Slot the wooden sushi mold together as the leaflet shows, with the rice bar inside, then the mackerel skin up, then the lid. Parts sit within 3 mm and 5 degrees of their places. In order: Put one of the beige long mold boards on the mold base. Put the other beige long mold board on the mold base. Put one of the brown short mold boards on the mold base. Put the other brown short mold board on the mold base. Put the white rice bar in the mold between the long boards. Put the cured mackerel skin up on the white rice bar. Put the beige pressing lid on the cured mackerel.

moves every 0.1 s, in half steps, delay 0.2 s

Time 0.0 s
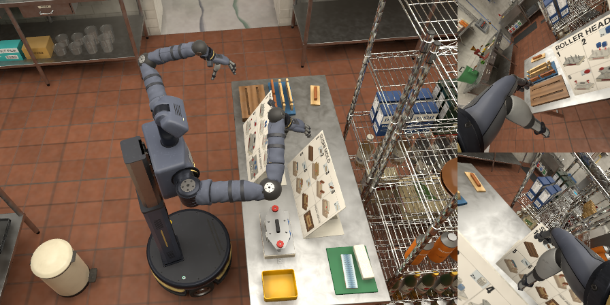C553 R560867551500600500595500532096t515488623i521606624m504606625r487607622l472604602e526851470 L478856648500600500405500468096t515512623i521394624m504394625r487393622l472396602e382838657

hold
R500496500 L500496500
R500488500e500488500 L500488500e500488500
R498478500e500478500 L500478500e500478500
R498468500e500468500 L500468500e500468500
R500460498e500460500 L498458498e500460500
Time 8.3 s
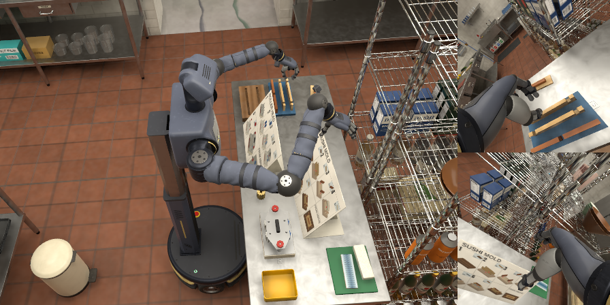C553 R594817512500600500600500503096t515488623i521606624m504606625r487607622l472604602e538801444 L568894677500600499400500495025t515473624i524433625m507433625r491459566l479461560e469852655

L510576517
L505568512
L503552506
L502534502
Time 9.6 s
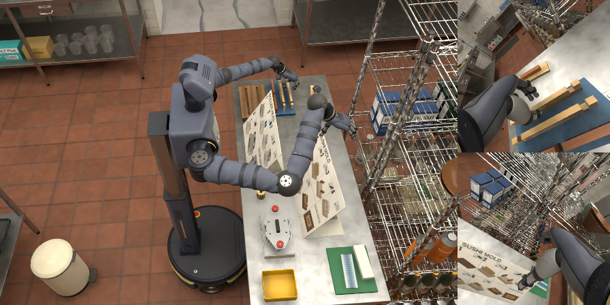C553 R594817512500600500600500503096t515488623i521606624m504606625r487607622l472604602e538801444 L571919682499600500400499495021t515470624i524434625m507434625r491459566l479461559e478860647

L500524498t500496499i500502499m500502499r499500499l500500499
L500512500t500503501i500500501m500500501r499500500l499500500
L500504500i500500501
Li500499500m500499501l500500501
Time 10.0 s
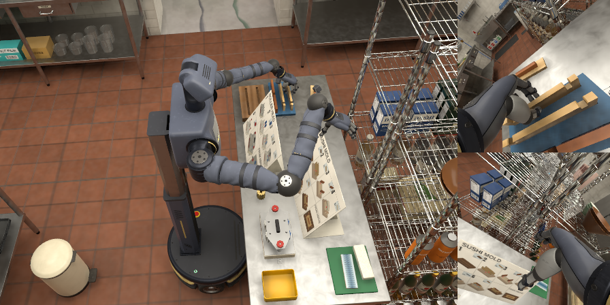C553 R594817512500600500600500503096t515488623i521606624m504606625r487607622l472604602e538801444 L571925682499600500400499495016t515467623i524437625m507437624r490460565l479461559e479862646

hold
Lt501492500i497504500m498505500
Lt501489499i498507498m498509496
Lt501488498i498508497
Lt501487497i499509497m499508496
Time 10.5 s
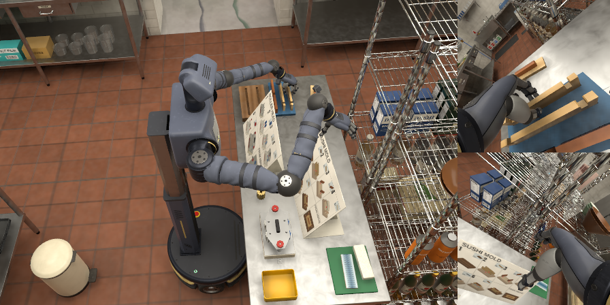C553 R594817512500600500600500503096t515488623i521606624m504606625r487607622l472604602e538801444 L571925682500600500400500495013t516467625i522438626m505439625r490460566l478461560e479862646

Lt501485496i499508497m499508496
Li500509497
Lm500508496
Li500508497m501508496
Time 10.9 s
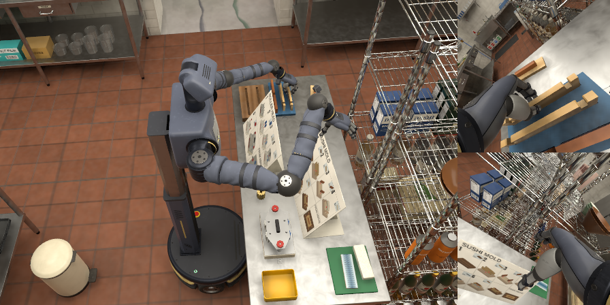C553 R594817512500600500600500503096t515488623i521606624m504606625r487607622l472604602e538801444 L571925682499600500400499495007t515464625i521442624m503442623r490460566l478461560e479862646

hold
hold
L500484500
L500468500
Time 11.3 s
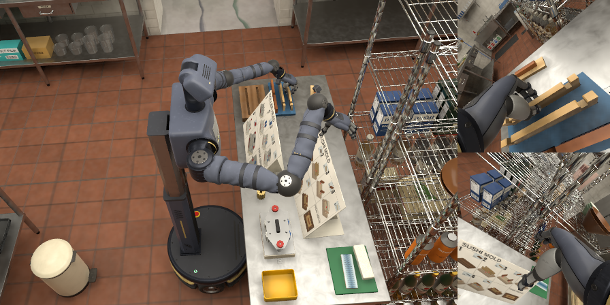C553 R594817512500600500600500503096t515488623i521606624m504606625r487607622l472604602e538801444 L571925682499600500400499495007t515465625i522442624m503442623r490460566l478461560e479862646

L496452500
L488442497500500502500
L469432493503500506500
L447430491503500508500
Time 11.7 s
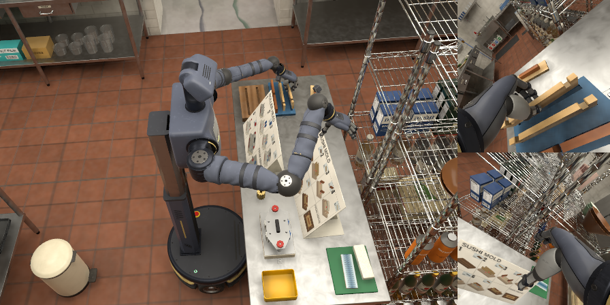C553 R594817512500600500600500503096t515488623i521606624m504606625r487607622l472604602e538801444 L570916682499600500400499495007t516465625i522442624m503443623r490460566l478461560e475859649

L426442487501500512500
L412460482501500514500
L404474481503500516500
L402484481503500516500
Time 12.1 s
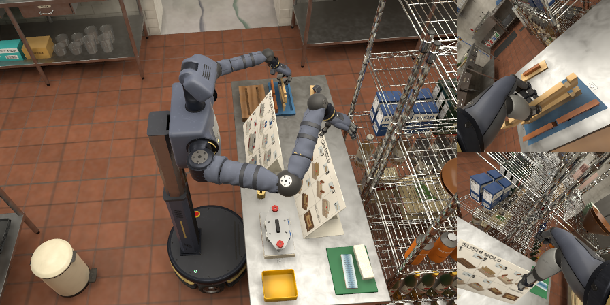C553 R594817512500600500600500503096t515488623i521606624m504606625r487607622l472604602e538801444 L555904679491600503400492495007t516465625i522443624m503443623r490460566l478461560e459852656

L404498481501500516500
L410512482501500516500
L428532486501500514500
L449548491501500510500
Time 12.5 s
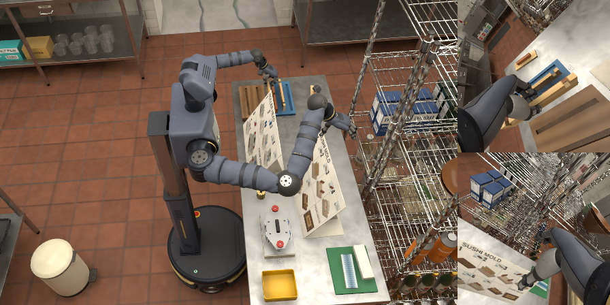C553 R594817512500600500600500503096t515488623i521606624m504606625r487607622l472604602e538801444 L537902675482598505402482495007t516465625i522443624m503443623r490460566l478461560e446848657

L473548494
L490538499500500504500
L498520500
hold
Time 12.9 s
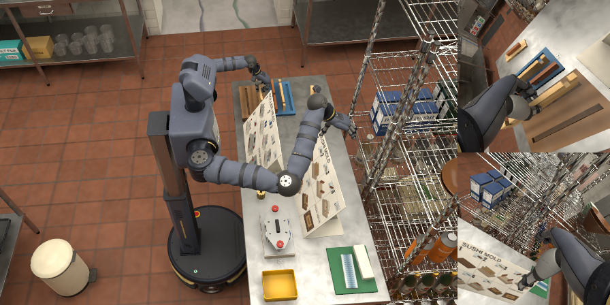C553 R594817512500600500600500503096t515488623i521606624m504606625r487607622l472604602e538801444 L527912673476597506403476495007t516465625i522443624m503443623r490460566l478461560e438851654

L498500498
hold
hold
hold
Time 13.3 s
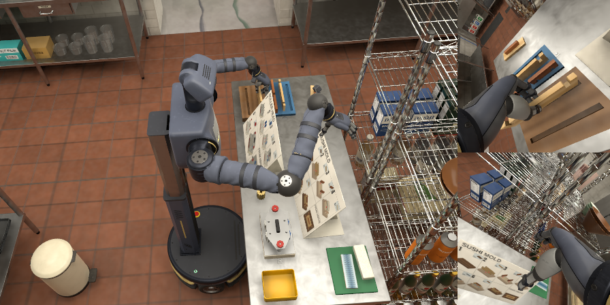C553 R594817512500600500600500503096t515488623i521606624m504606625r487607622l472604602e538801444 L527913673476597506403476494007t516465625i522443624m503443623r490460566l478461560e438851654

L502506500496504498500
L502514500494508497500
L500518500496506496500
L500518500496504496500
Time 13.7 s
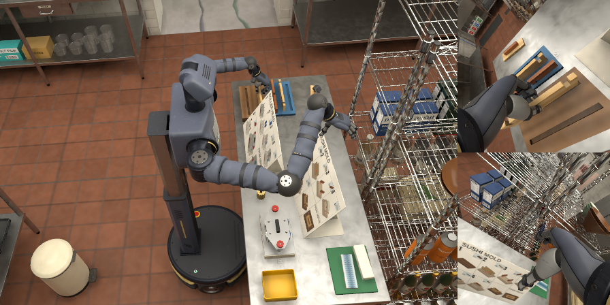C553 R594817512500600500600500503096t515488623i521606624m504606625r487607622l472604602e538801444 L527914673477597504403477498007t516465625i522443624m503444623r490460566l478461560e439852654

L502512500498500498500
L502506498
L500504496500496500500
L500502496500496498500
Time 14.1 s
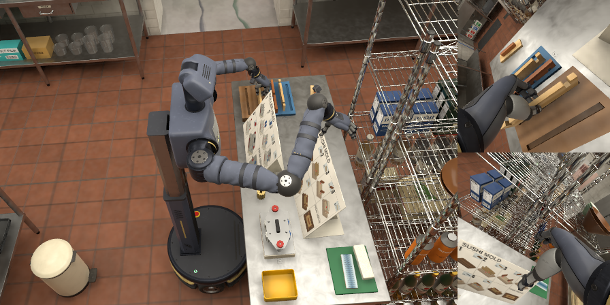C553 R594817512500600500600500503096t515488623i521606624m504606625r487607622l472604602e538801444 L527917673478598503402478499007t516465625i522443624m503444623r490460566l478461560e439853653

L500502496500496498500
L500504496500498498500
L498506496499500494500
L496506496499502490500
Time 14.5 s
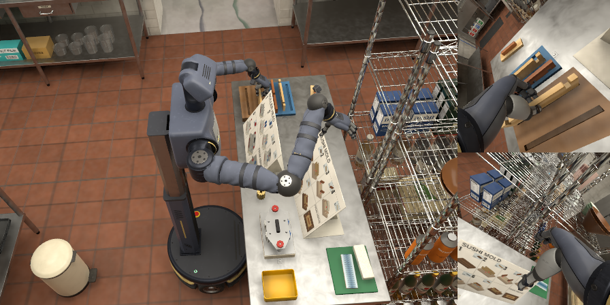C553 R594817512500600500600500503096t515488623i521606624m504606625r487607622l472604602e538801444 L527918672479598502402480497007t516465625i522443624m503443623r490460566l478461560e438854652

L494506499497502490500
L494508501495502492500
L496510502493502495500
L500510502492500497500
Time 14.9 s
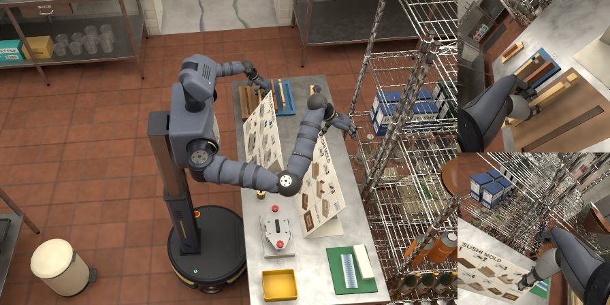C553 R594817512500600500600500503096t515488623i521606624m504606625r487607622l472604602e538801444 L527920672486599500401486498007t516465625i522443624m503443623r490460566l478461560e435856650

L500506502494500499500
L500502500
hold
hold
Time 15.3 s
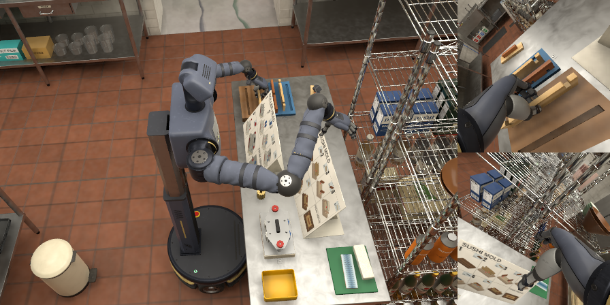C553 R594817512500600500600500503096t515488623i521606624m504606625r487607622l472604602e538801444 L527921673488599496401488499007t516465625i522443624m503444622r490460566l478461560e436857649

Lt501488497i499506498m501505498
L500500500t500496499i500502499m500502499
Lt500501500i500499500m500499500
L500498498t500502500i500498500m499498500
Lt500503499i500497500m499497500
L500494500t500504499i500496500m499496500
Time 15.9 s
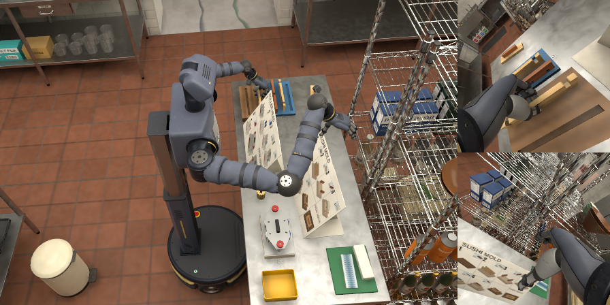C553 R594817512500600500600500503096t515488623i521606624m504606625r487607622l472604602e538801444 L527921672487599496401487500011t516467626i522441624m503442623r490460566l478461560e436857649

L500484500t500507499i501493501m501493501
L502472502t500505500m502495502
L514458505i501497501m502496502
L533448509502498496500m503498502
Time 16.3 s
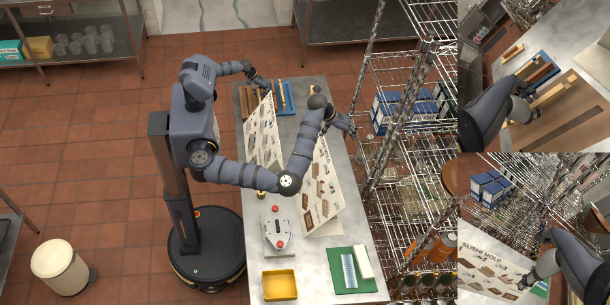C553 R594817512500600500600500503096t515488623i521606624m504606625r487607622l472604602e538801444 L527918673488599496401488499023t516473625i523435624m503436624r490460566l478461560e435856650

L560460515503498492500t500499500
L582482521503498492500i501499500
L595494526503496490500
L595500526503496490500
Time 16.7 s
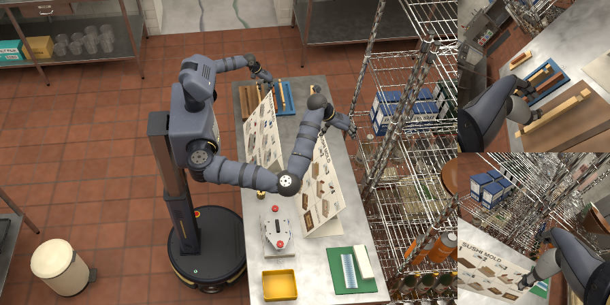C553 R594817512500600500600500503096t515488623i521606624m504606625r487607622l472604602e538801444 L539910676492600498400492498025t516473625i523434625m506434626r490460566l478461560e444854654

L582510521503496490500
L566518516503496490500m500499500
L541524508
L520524504502500496500
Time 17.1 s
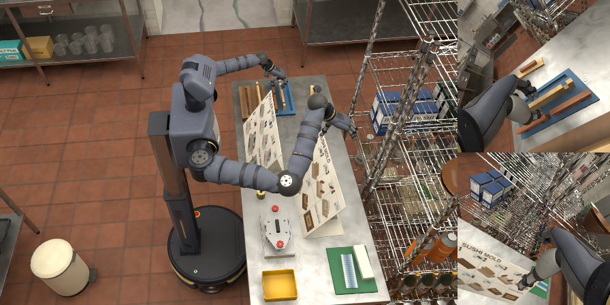C553 R594817512500600500600500503096t515488623i521606624m504606625r487607622l472604602e538801444 L555911680498600499400498495025t516473625i524433625m506434626r490460566l478461560e457855654

L508516501
hold
L500500500
hold
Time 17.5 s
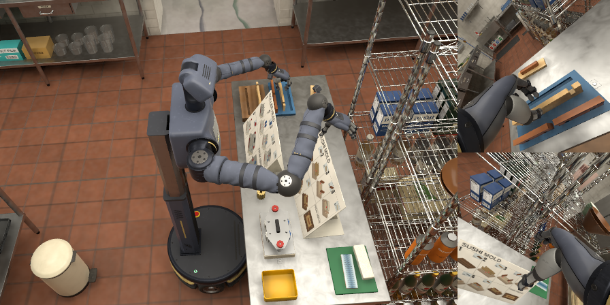C553 R594817512500600500600500503096t515488623i521606624m504606625r487607622l472604602e538801444 L560915681501600500400501495025t516473625i524433625m506433626r490460566l478461560e463858652

L500502498t499498500i500503501m500503500
L500512498t500494499i499501500m500503499l500500499
L498526498t500498500i500502500m500502500l501500500
L498534500i500501500m500501500
L500534500
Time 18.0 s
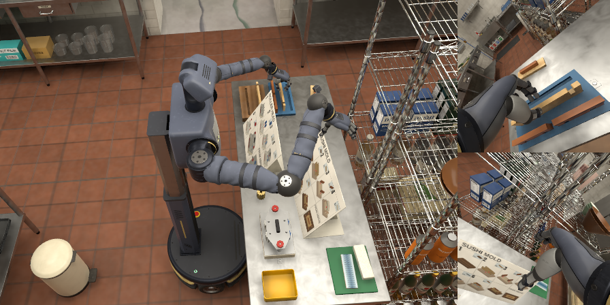C553 R594817512500600500600500503096t515488623i521606624m504606625r487607622l472604602e538801444 L560917681501600500400501495020t515470624i524435625m506435625r490460566l478461559e463859651

L500530500502500502500
L500526498
L500514498
hold
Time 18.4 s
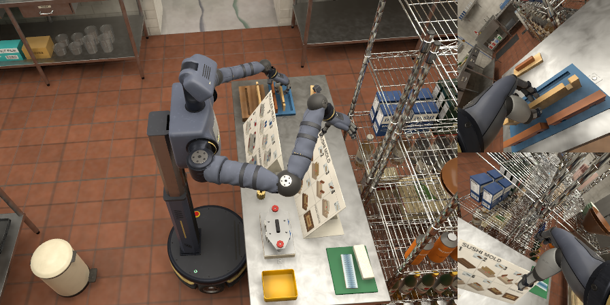C553 R594817512500600500600500503096t515488623i521606624m504606625r487607622l472604602e538801444 L560925681500600500400500495020t515470625i524435626m506436625r490460566l479461560e466862649

hold
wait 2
Lt501488499i498506499m498509497
Li498508497m498509496
Lt501487498i498508497m499508496
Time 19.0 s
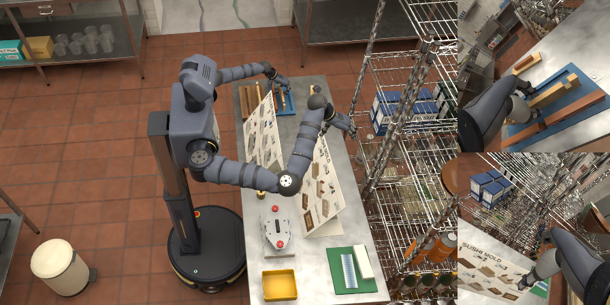C553 R594817512500600500600500503096t515488623i521606624m504606625r487607622l472604602e538801444 L560925681500600501400500495020t515470625i524435626m506436625r490460566l479461560e466862649

Lt502485496i499508497m500508496
Lt502482495i499507498m500508496
Lt501482494
Lt501481494
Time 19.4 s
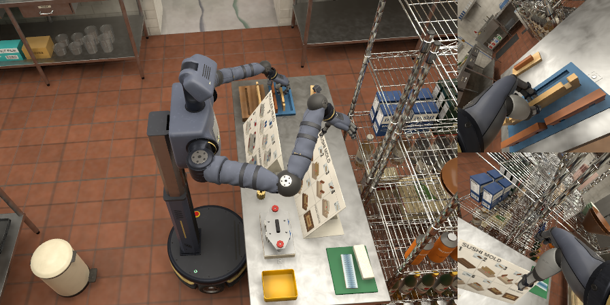C553 R594817512500600500600500503096t515488623i521606624m504606625r487607622l472604602e538801444 L560925681500600501400500495007t516464625i522441624m504441623r490460566l479461560e466862649

Lt501480493
Lt501479492
hold
hold
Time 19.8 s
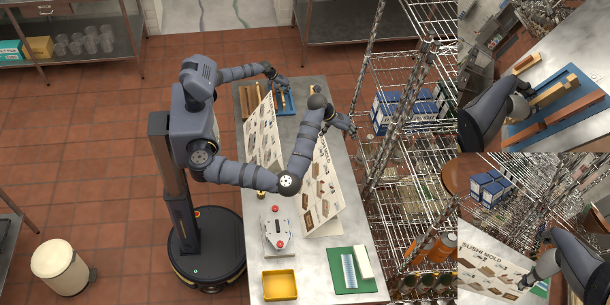C553 R594817512500600500600500503096t515488623i521606624m504606625r487607622l472604602e538801444 L560925681500600500400500495007t515463625i522441624m503441623r490460566l479461560e466862649

L500486500
L500468500
L498450500
L492438497
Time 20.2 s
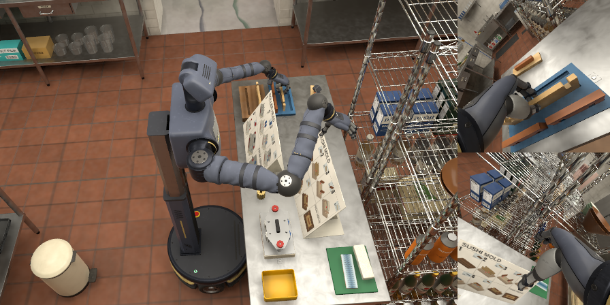C553 R594817512500600500600500503096t515488623i521606624m504606625r487607622l472604602e538801444 L560922681500600501400500495007t515462625i522440624m503440624r490460566l479461560e465861650

L475426494500500502500
L457420492501502506500
L435428488501502510500
L416444485499502512500
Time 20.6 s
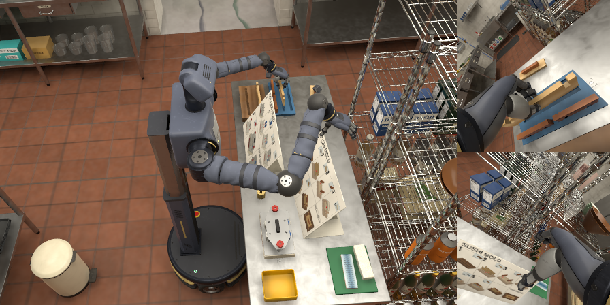C553 R594817512500600500600500503096t515488623i521606624m504606625r487607622l472604602e538801444 L555907680498600501400498495007t515462625i522440625m503441623r490460566l479461560e457854655

L406464482499504512500
L400478481501504514500
L398488481501502516500
L400496481501502514500
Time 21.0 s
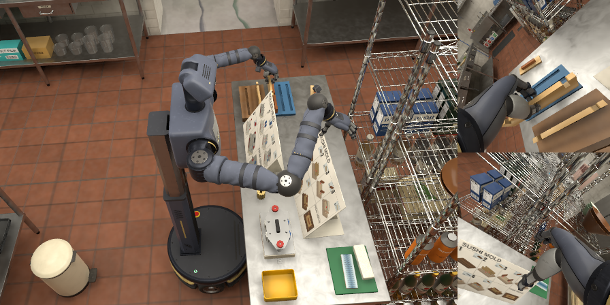C553 R594817512500600500600500503096t515488623i521606624m504606625r487607622l472604602e538801444 L535898677490599502401490497007t515462625i522440625m503441623r490460566l479461560e440848656

L408516482501504514500
L418536485499504512500
L441554491499502510500
L463564495
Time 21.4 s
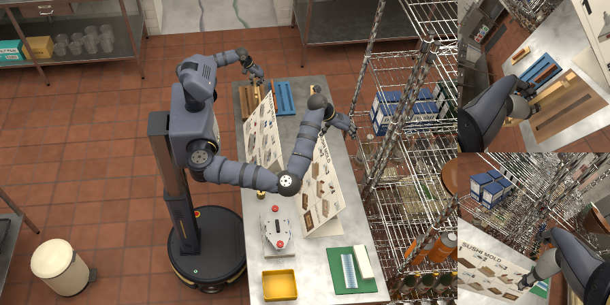C553 R594817512500600500600500503096t515488623i521606624m504606625r487607622l472604602e538801444 L517899673482598504402482499007t515462625i522440625m503441623r490460566l479461560e428850651

L484556497500500504500
L494540499
L500520498
hold
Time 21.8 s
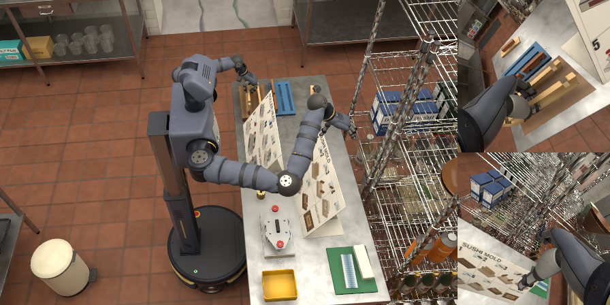C553 R594817512500600500600500503096t515488623i521606624m504606625r487607622l472604602e538801444 L510912672478597504403478500007t515462625i522440625m503441623r490460566l479461560e423853646

hold
hold
L498502500499500494500
L496506500499500490500
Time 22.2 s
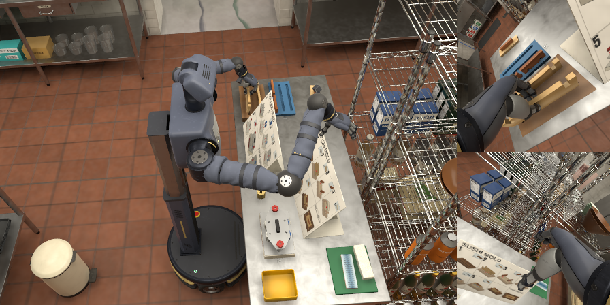C553 R594817512500600500600500503096t515488623i521606624m504606625r487607622l472604602e538801444 L510913672478597504403478500007t515462625i522440625m503441623r490460566l479461560e423853646

L496510500501498488500
L496512500501498488500
L498512498501498490500
L500512498500498496500
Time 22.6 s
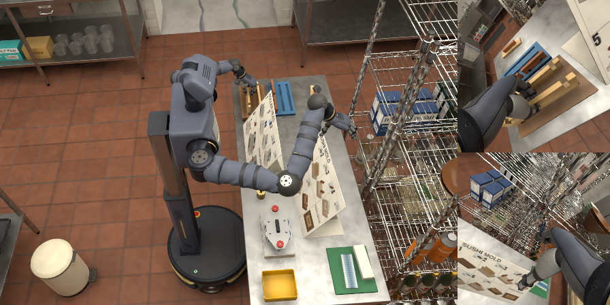C553 R594817512500600500600500503096t515488623i521606624m504606625r487607622l472604602e538801444 L510915672485599504401485499007t515462625i522440625m503441623r490460566l479461560e421855643

L502508498
L502504498500498500500
L500504496500496498500
L500504496500496498500
